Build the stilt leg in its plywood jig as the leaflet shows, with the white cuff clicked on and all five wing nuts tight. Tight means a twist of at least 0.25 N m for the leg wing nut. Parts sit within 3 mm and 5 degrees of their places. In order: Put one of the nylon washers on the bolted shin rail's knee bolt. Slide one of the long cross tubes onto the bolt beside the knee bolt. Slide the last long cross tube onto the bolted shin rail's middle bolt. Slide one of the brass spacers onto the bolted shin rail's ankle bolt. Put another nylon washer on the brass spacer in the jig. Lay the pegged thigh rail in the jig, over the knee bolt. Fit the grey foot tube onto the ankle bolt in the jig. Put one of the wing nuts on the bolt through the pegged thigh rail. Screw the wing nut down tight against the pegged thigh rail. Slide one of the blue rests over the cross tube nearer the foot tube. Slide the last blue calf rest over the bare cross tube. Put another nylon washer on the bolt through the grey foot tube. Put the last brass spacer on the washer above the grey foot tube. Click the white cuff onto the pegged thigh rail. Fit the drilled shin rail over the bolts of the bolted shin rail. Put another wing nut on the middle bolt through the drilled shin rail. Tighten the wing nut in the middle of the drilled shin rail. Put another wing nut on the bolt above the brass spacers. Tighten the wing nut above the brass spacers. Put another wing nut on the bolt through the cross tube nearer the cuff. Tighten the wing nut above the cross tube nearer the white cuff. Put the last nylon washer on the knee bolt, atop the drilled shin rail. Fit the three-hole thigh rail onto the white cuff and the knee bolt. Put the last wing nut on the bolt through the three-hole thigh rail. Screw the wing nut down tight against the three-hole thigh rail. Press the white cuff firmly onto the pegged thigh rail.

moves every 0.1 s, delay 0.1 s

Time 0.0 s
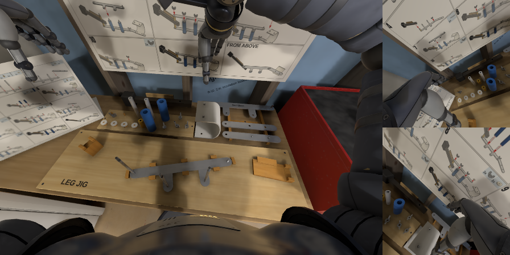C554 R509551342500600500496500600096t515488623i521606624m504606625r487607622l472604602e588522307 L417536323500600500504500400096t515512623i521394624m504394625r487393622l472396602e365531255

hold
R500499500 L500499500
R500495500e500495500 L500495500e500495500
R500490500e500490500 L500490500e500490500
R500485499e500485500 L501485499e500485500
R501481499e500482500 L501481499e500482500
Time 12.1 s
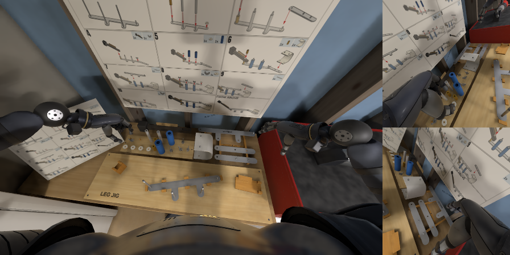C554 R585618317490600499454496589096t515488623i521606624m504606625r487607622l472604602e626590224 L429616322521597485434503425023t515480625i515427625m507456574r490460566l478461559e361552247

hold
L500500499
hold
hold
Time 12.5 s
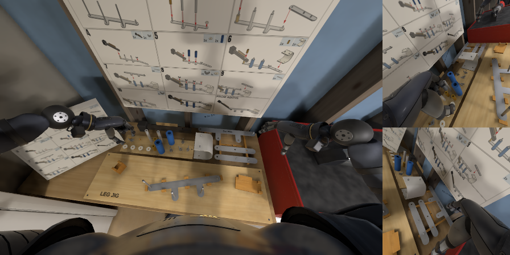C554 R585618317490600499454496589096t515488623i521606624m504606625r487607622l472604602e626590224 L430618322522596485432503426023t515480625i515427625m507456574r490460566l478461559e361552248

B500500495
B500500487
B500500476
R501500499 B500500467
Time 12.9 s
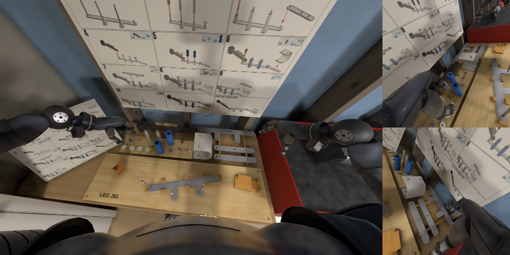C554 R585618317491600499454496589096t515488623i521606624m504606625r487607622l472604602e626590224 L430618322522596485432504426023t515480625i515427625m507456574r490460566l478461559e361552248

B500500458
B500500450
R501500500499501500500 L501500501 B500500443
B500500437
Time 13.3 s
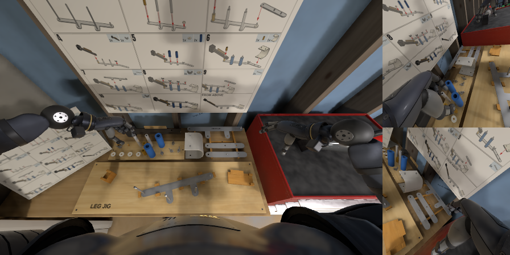C554 R585618317491600499454496589096t515488623i521606624m504606625r487607622l472604602e626590224 L430618322522596485432504426023t515480625i515427625m507456574r490460566l478461559e361552248

R501500500500500500500 L501500500 B500500431
L501500500500501501500 B500500426
B500500423
R500500499 L500499500500500500500 B500500421
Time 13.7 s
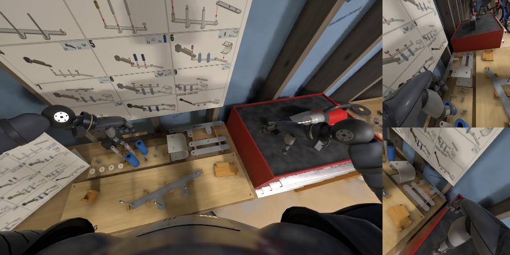C554 R586618317491600499454497589096t515488623i521606624m504606625r487607622l472604602e626590224 L430618322521596484432503427023t515480625i515427625m507456574r490460566l478461559e361552248

R500500499 B500500419
B500500419
B500500420
B500500422
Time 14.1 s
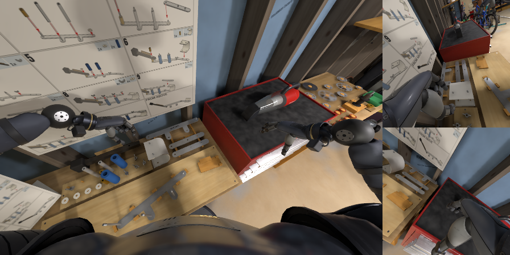C554 R586618317490600499454497589096t515488623i521606624m504606625r487607622l472604602e626590224 L430618322521596484432503427023t515480625i515427625m507456574r490460566l478461559e361552249

B500500425
B500500430
L500500499 B500500436
B500500442
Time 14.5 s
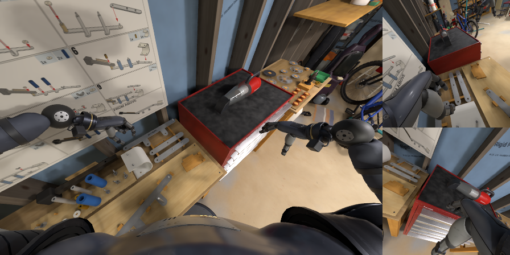C554 R585618317490600499454497589096t515488623i521606624m504606625r487607622l472604602e626590224 L430618322521596484432503427023t515480625i515427625m507456574r490460566l478461559e361552248

B500500449
R499500500 B500500457
L499500500 B500500466
B500500475
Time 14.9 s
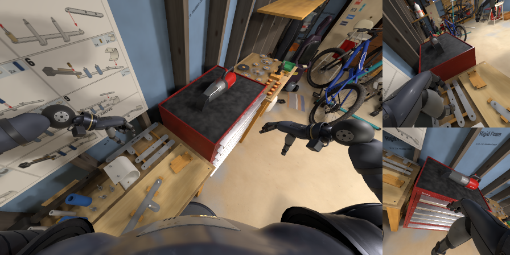C554 R585618317490600499454497589096t515488623i521606624m504606625r487607622l472604602e626590224 L430618322521596484432503427023t515480625i515427625m507456574r490460566l478461559e361552249

L499500499 B500500484
R499499501 L498500499 B499500494
B490500499
R499500500 B475500501
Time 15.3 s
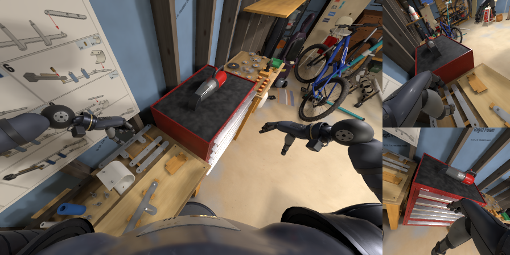C554 R585618317490600499454497589096t515488623i521606624m504606625r487607622l472604602e626590224 L430618322521597484432503427023t515480625i515427625m507456574r490460566l478461559e361552248

B462500501
B455500501
B456500500
B465500500
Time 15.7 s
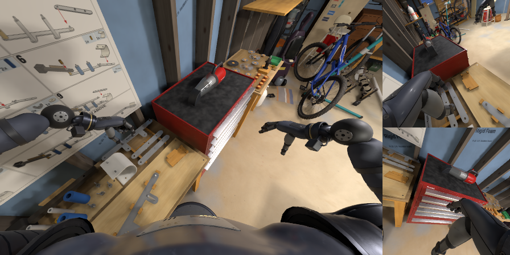C554 R585618317491600499454497589096t515488623i521606624m504606625r487607622l472604602e626590224 L430618322521596484432503427023t515480625i515427625m507456574r490460566l478461559e361552248

B482500500
B495500504
B501500512
B501500523
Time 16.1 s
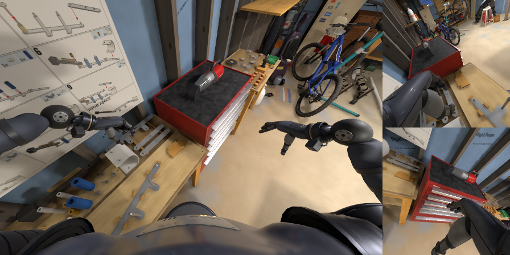C554 R585618318491600499454496589096t515488623i521606624m504606625r487607622l472604602e626590225 L430618322521597485432503427023t515480625i515427625m507456574r490460566l478461559e361552249

B500500534
R499498496 L499498494 B500500544
R498498498 B500500553
R499500502 L499501501500499500500 B500500560
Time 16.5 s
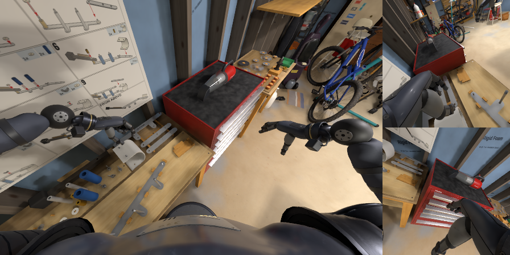C554 R585618318490600499454497589096t515488623i521606624m504606625r487607622l472604602e626590225 L430618322521597485432503427023t515480625i515427625m507456574r490460566l478461559e361552248

B500500567
R500500501500499500500 B500500572
R499499499 L499499498 B500500576
B500500578
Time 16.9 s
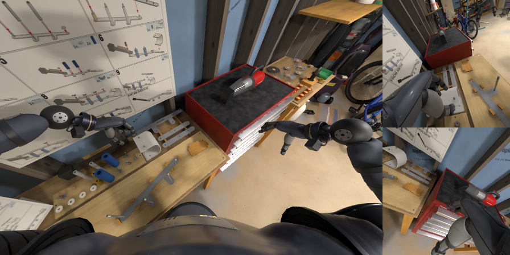C554 R585618317490600499454497589096t515488623i521606624m504606625r487607622l472604602e626590224 L430618321521597484432503426023t515480625i515427625m507456574r490460566l478461559e361552247

B500500580
B500500579
B500500577
B500500573
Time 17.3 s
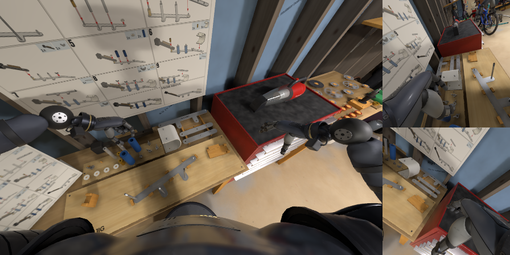C554 R585618318491600499454497589096t515488623i521606624m504606625r487607622l472604602e627590225 L430618321521597485433503426023t515480625i515427625m507456574r490460566l478461559e361552247

B500500568
B500500562
B500500554
L501500501 B500500545
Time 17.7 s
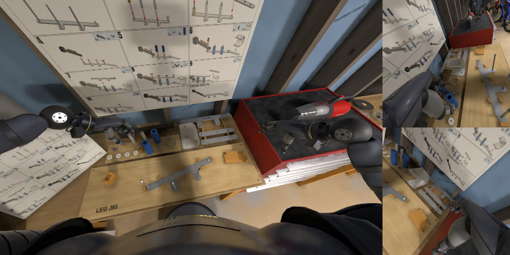C554 R585618318491600499454497589096t515488623i521606624m504606625r487607622l472604602e627590225 L430618321521597485433503426023t515480625i515427625m507456574r490460566l478461559e361552247

B500500535
R501500499 B500500525
R501500499 L501500500 B500500514
R501500499500501500500 L502500500
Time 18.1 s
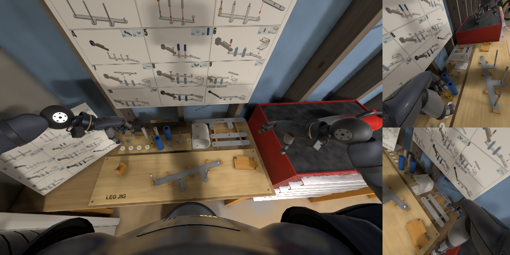C554 R585618318491600499454497589096t515488623i521606624m504606625r487607622l472604602e627590225 L430618321521597485433503426023t515480625i515427625m507456574r490460566l478461559e361552247

hold
hold
hold
R500500500
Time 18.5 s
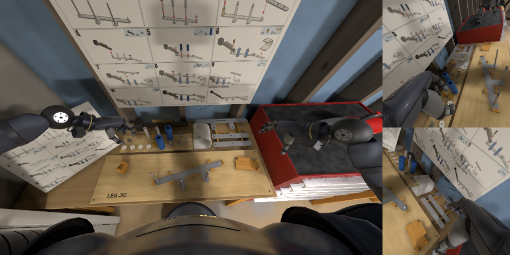C554 R585618317491600499454497589096t515488623i521606624m504606625r487607622l472604602e626590224 L430618322521597485432503426023t515480625i515427625m507456574r490460566l478461559e361552248

hold
hold
L493506504501497501500t500502500i500498501
L486514508501493501500
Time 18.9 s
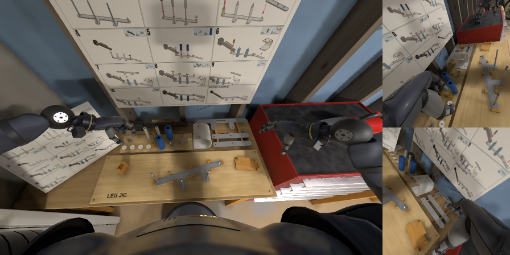C554 R585618317491600499454497589096t515488623i521606624m504606625r487607622l472604602e626590224 L430618322521597485433503426023t515480625i515427625m507456574r490460566l478461559e361552248

L479524511501489502500i500498500
L475533513502485503500
L473538514503481504500
L472540515503479505500
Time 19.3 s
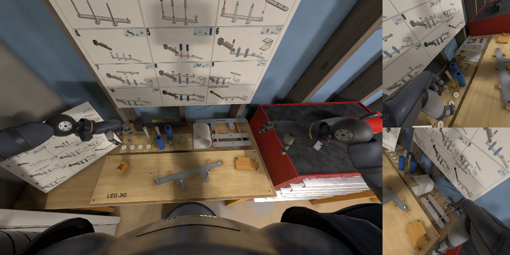C554 R585618317491600499454497589096t515488623i521606624m504606625r487607622l472604602e626590224 L420630327520598491448503415026t515481625i515425625m507456574r490460566l478461559e361554247

L473539515502478505500
L475537514502478505500
L475538514502479506500
L474539515502479506500
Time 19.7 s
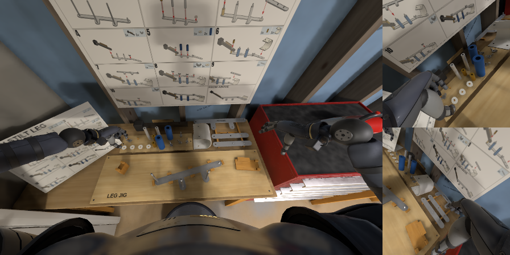C554 R585618317491600499454497589096t515488623i521606624m504606625r487607622l472604602e626590224 L409647334514599499477502403026t515481625i515425625m507456574r490460566l478461559e362557251

L474539515502480505500
L476537514501482504500
L482531511500486504500
L488524508500490503500
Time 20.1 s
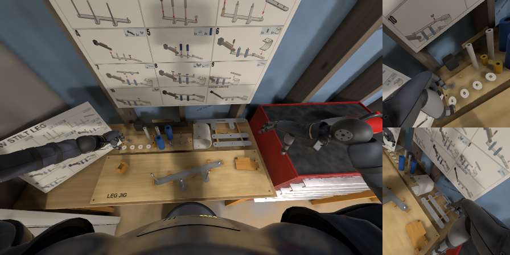C554 R585618317491600499454497589096t515488623i521606624m504606625r487607622l472604602e626590224 L398664340507600503504502400026t515481625i515425625m507456574r490460566l478461559e365567257

L493514505501494502500
hold
hold
hold
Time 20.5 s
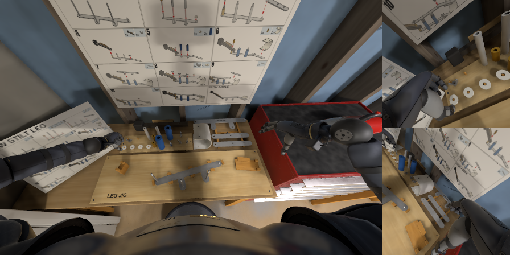C554 R585618317491600499454497589096t515488623i521606624m504606625r487607622l472604602e626590224 L395669342505600504511503401026t515481625i515425625m507456574r490460566l478461559e367572259

L500508499
L500516499
L501518499
L501515500
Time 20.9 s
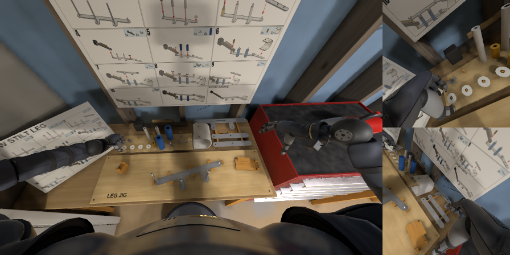C554 R585618317491600499454497589096t515488623i521606624m504606625r487607622l472604602e626590224 L395673341505600504512503401026t515481625i515425625m507456574r490460566l478461559e368574259

L500509500
L500503500
hold
hold
Lt500494500i500504500
